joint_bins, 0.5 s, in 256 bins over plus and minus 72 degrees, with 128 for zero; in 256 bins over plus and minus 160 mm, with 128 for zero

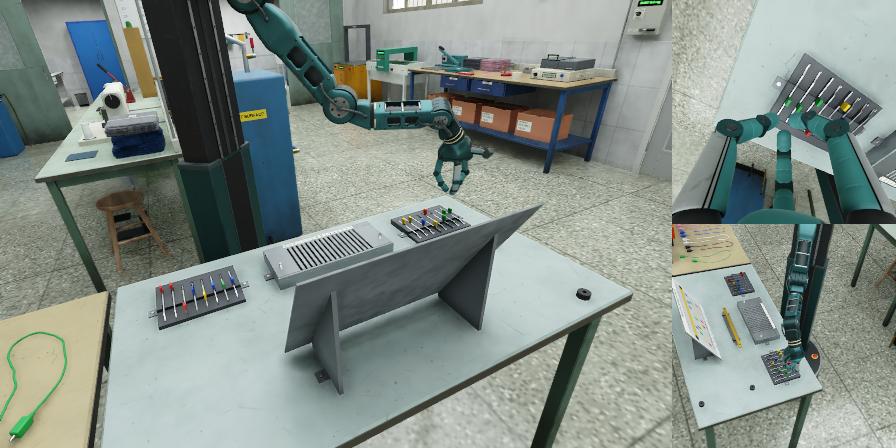R joints -11 31 59 23 -57 141, 587 138 920, 0 -1 -100, -73 -68 1, 14, tips 0 -16 153, 13 8 152, -13 8 152. Torso joints 828. Base. Camera 568 -937 1375, -28 83 -48, 96 28 -6

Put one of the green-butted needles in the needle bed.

130 129 115 132 139 121 26 128 128 128 128 128 128 128 128 128 128 128 128 128
